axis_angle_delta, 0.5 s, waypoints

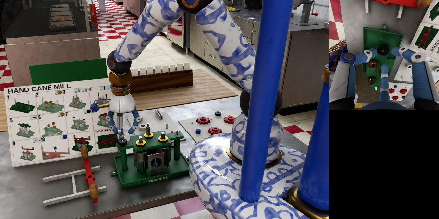R 398 265 166, 2 2 -100, 81 -58 0, 38, tips 0 -26 146, 25 13 146, -22 15 145. Base. Camera -417 630 689, 75 -49 -44, -55 -83 -1

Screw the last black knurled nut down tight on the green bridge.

position: 9.7 -14.2 -2.3; rotation: -0.03 0.03 1.00 17.4; gripper: 4.3; thumb: 0.0 -0.3 0.1; index: 0.0 0.2 0.0; middle: -0.2 0.0 0.1
base: 0.0 0.0 0.0
